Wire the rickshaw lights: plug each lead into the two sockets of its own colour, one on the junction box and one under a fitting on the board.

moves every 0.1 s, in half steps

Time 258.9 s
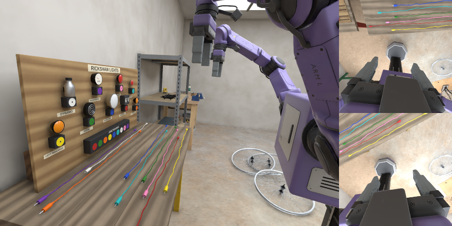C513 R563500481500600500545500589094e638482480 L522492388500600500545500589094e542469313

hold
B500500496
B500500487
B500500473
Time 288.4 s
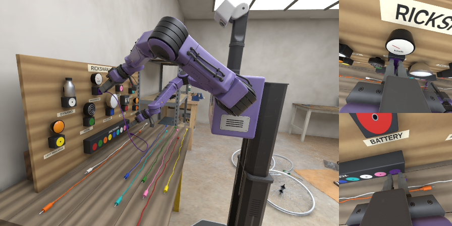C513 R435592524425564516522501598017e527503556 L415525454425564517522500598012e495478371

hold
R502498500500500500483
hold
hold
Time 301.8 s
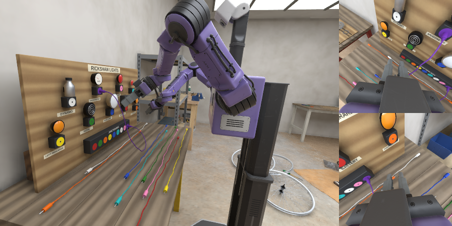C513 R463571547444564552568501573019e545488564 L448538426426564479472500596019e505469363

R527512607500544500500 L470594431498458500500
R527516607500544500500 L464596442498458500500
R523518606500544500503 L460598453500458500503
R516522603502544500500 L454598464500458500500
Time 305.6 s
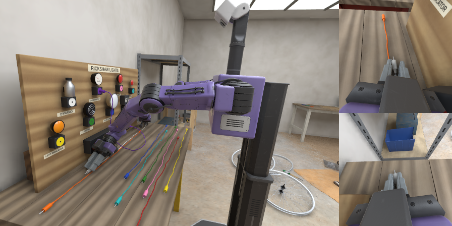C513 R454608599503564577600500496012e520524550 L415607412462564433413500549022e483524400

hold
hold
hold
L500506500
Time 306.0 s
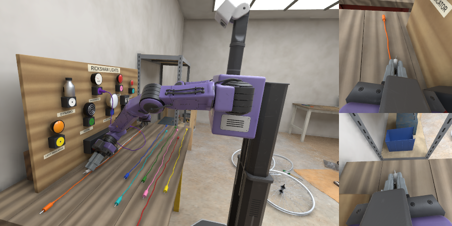C513 R454608599503564577600500496012e520524550 L415608412462564433413500549012e483524401

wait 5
R498502500
hold
hold
R506482499 L506486499
R513458495500496500500 L513464495502502500500
R529428484500488500500 L525434493502510500500
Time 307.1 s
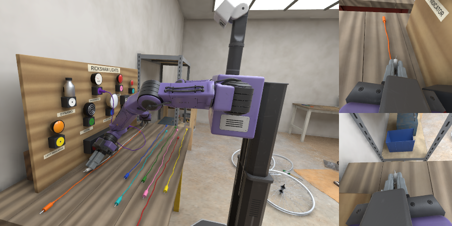C513 R455604598502564577600500498012e521521552 L416604412462564434414500550012e483521399

R547414470500478500500e564404565 L535410489500518500500
R561420449500468500500 L544398485500528500500
R566436432500462500500 L549396482498534500500e516390417
R556458413500458500500 L551400480498538500500
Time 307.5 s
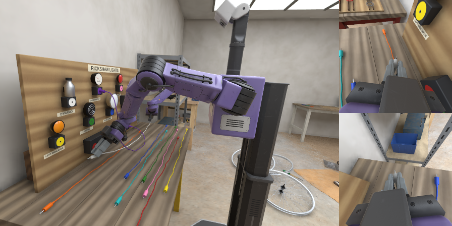C513 R465591589486564575598501518012e534504563 L424587410450564442424500565012e483502386

R543472400500458500500 L553402479498540498500
R524484387500456498500 L555404479500540498500
R507492380500456498500 L557404478500540500500
R492498379500456500500e487488486 L557406478500540500500
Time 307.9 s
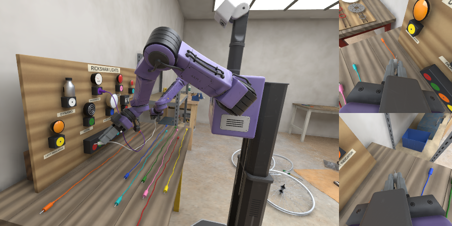C513 R469588569466564569590500544012e540496565 L433569406437564456443500582012e491485370

R482500377500456500500e475492478 L557406478498542500500
R475502376500456500500e468496474 L556406476498542500500
R471504377500456500500e464496471 L557404478498540500500
R469504378500456500500e463500469 L553402479500540500500
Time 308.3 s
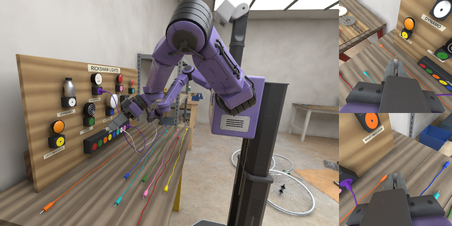C513 R465588547449564557575500566012e534495561 L444552402428564474466500594012e506475351

R469506378500456500500 L544400483500540500500e606514385
R469504378498456500500 L515400491500542500500e584552391
R469506378498454500500 L480404500498542500500e549576411
R464506379500454500500 L437428511498542500500e511580443
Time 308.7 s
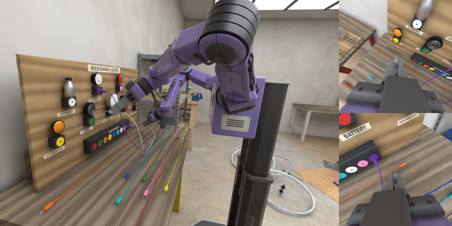C513 R459589525435564541554500584012e527495554 L445535401423564493491500600012e522482332

R458508382500454500500 L406456519498540500500e485554476
R445508387500456500500 L389482526500540502500
R433508397498458500500 L386494531500538502500
R419508422498466500500 L394500529500530502500
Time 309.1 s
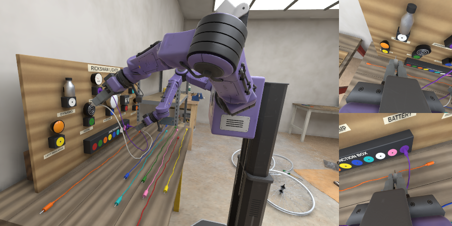C513 R449590505427564523530500596012e520497546 L426531405424564511515501599012e518488331

R411508453498476500500 L403500526500520502500
R419506484 L422502520
R435504501 L442502516
R463502507500498500500 L467502509
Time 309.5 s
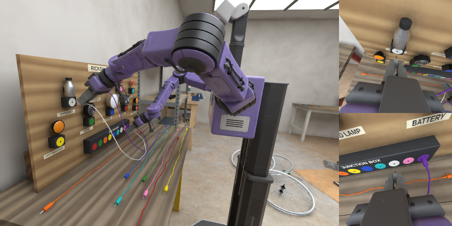C513 R435592501425564517522500598012e517501542 L413532409425564516521501598012e510486337

hold
hold
hold
L500498502500502500500
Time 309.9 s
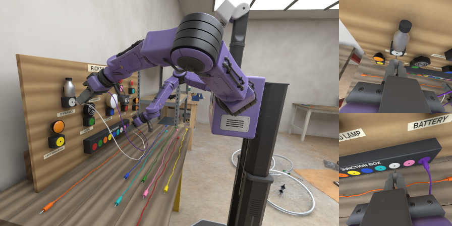C513 R435592501425564516521500598012e516502541 L412532409424563516521501598012e509486338

L500500502
R500498502
hold
hold
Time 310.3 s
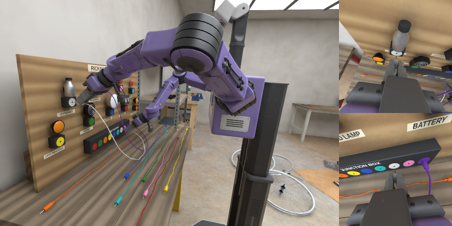C513 R435592501425564516522500598012e516502542 L412532409425564516522501598012e509486338

hold
hold
R492500502e501506504 L490500502
R484500503 L482498504
R477500507 L475498507
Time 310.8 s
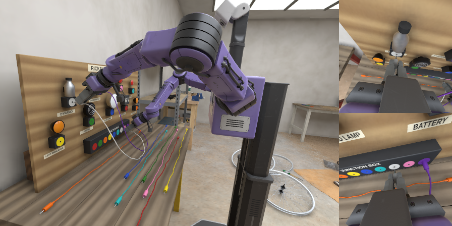C513 R433591502425564516522500598012e516502542 L411532409425564516522501598012e509486339

R471500508 L471500508
R467502507 L467502507
R465502507 L463502507
R461502510 L459502508
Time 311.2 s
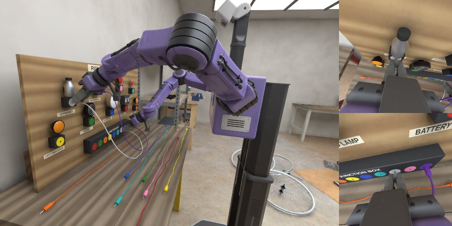C513 R429591503426565517522500598012e515504540 L407532410425565516522500598012e506485343

R459502510 L453502509
R459504510 L455506509
R463506509 L463508507
R469508508 L469510506
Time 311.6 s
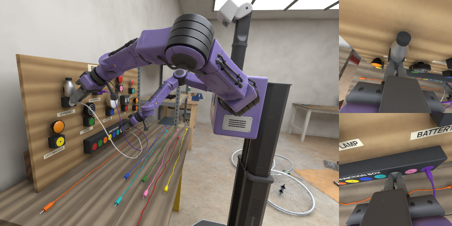C513 R428591503426566516521500598012e515505540 L405531411426565516521500598012e504485345

R471510508 L471510506501500504500
R483506505 L482506504
R495502503 L494502501
R498502502 L498502500
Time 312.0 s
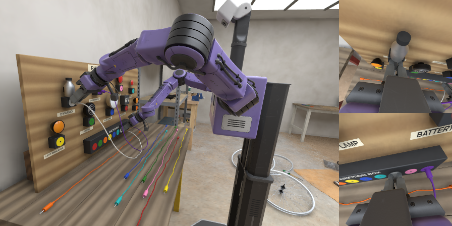C513 R428592503426565516521500598012e515504540 L405531411425564516521500598012e505485344

hold
hold
hold
R500500502 L500502500
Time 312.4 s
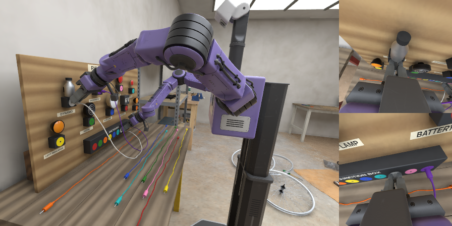C513 R428592503425564516521500598012e515504540 L405532411425564516521500598012e505485343

R504500501 L504500499
hold
hold
hold
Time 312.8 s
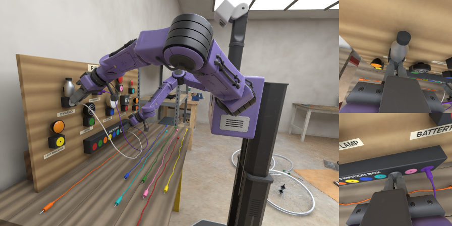C513 R428592503425564516521500598012e515503540 L405532411424563516521500598012e506485343

R506500501500502500510 L504500499500500500510
R506500501500502500507 L504500499500500500507
L504500499
hold
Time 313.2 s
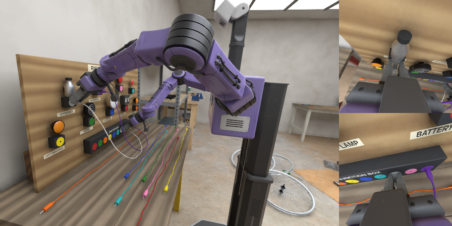C513 R428592503425564517522500598014e515504540 L405532410424563516521500598019e506485342

R506500499500500498500
hold
R510494498 L516492497
R525488495e509490513 L543480489
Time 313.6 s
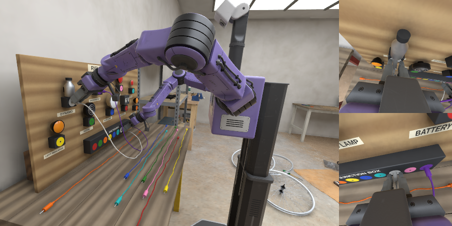C513 R430591503425564516522500598019e516503541 L407531410424563516521500598019e506485342

R545474491 L576472483500496500500
R560458486500502500500 L603472475500490500500
R565446487500508500500 L615482471500480500500
R559440490500518500500 L609494464500468500500
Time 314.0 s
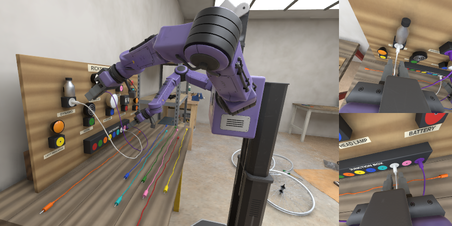C513 R440584501426564518524501597019e519497543 L425527406423563511514500599019e516485334

R550440496500526500500 L593510453500458498500
R545442503500530500500 L571526439500454498500e526514476
R544450518502532500500 L550540425500454498500e516530476
R544460536502532500500 L530550414500454500500e512532477
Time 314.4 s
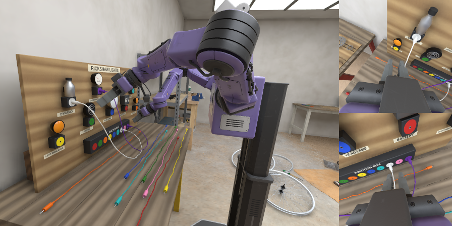C513 R448574502430564531541501591019e521488542 L437532394423563490487500599019e522487329

R539474551502534500500 L513556412500454500500e504522487
R533488565500534500500 L501560412500454498500e497514496
R529498572500534500500 L491564416500454498500
R525506573500532500500 L484566418500454498500
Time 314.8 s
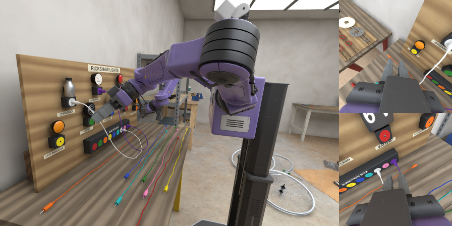C513 R454572513438564545559501581019e525485543 L437542379429564470460500592019e522491327

R521510573500532500500 L478570423498454500500
R518514572500532500500 L476572429498454500500
R514518571500534500500e501516516 L472576440498454500500
R512524571500534498500 L467578449500454500500
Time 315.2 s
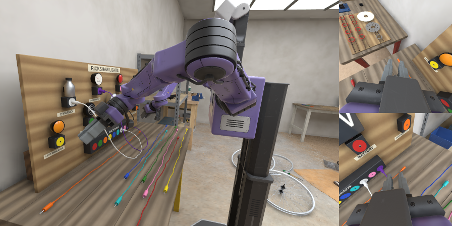C513 R458574526448564556574501567019e526486546 L432556366441564450436500577019e515490332

R510528569500532498506 L461580459500456500503
R505534566500532500500 L457582468500456500500
R500538559502532500500 L456582476500456500500
R492546553502532500500 L454582485502456500500
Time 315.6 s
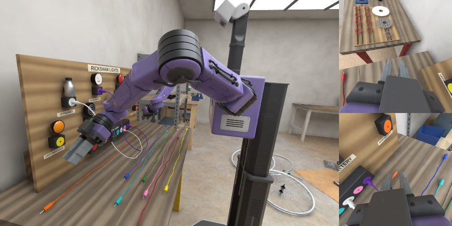C513 R458580538461564566586500551025e525490548 L425570360457564436417501556022e501493343

R484550542500532500500 L451582491502456500500
R476554535500532500500 L450582496502456500500
R471554530500528500500 L449582498500460500500
R468552525500522500500 L445584501500464500500
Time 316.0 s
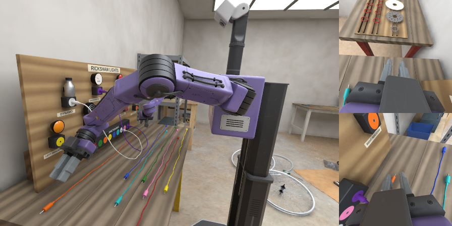C513 R454590544474564572594500534025e519499544 L415585359476564427405501531022e489503358

R467546521500514500500 L444576503500472500500
R468534515 L448562506
R477522509 L462540505
L480518504502500502500
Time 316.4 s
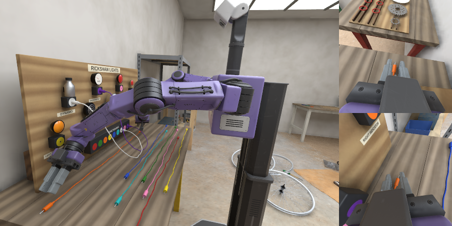C513 R449596547478564573596500530025e515506541 L407596360484564425402501521022e483518372

R498502500
hold
hold
L498500500
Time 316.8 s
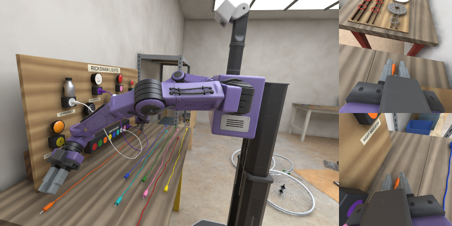C513 R449596547477564573595500530025e515506541 L407596360484564425402500522022e483519373

hold
hold
hold
hold
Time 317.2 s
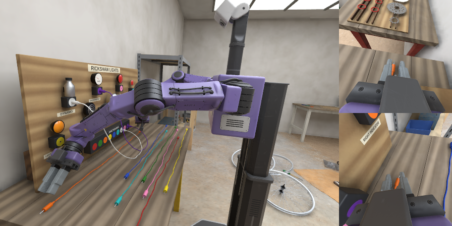C513 R449596547477564573595500530025e515506541 L407596360484564425402500522022e483519373

hold
R500498498
hold
hold
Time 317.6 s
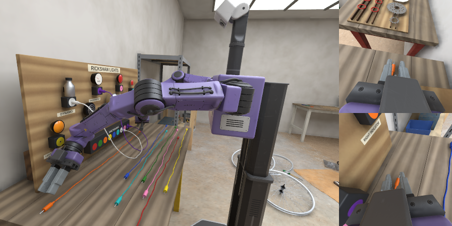C513 R448596546477564573595500530025e515506541 L407596360484564425402500522022e483519373

R502500500
hold
hold
hold
hold
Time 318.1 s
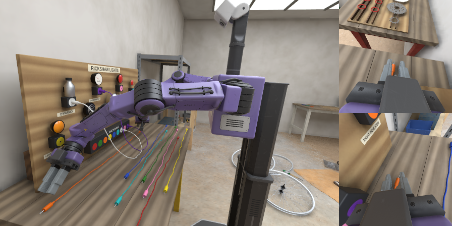C513 R449596546477564573595500530025e515506541 L407596360484564425402500522022e483519373

R498524498500502500500 L500524500
R497548496500504500500 L500548502
R497560495 L502560502
R495552497 L500552502500502500500
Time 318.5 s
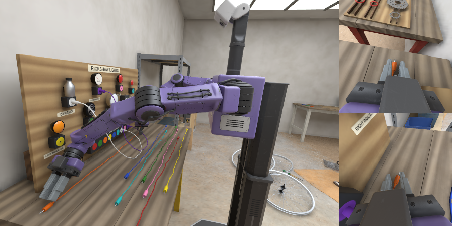C513 R448604546479564574596500528025e513511539 L407604361484564425402500522022e483524375

R498538498 L500538500
R500526500 L500524502
R502514500 L500514502
R500506500
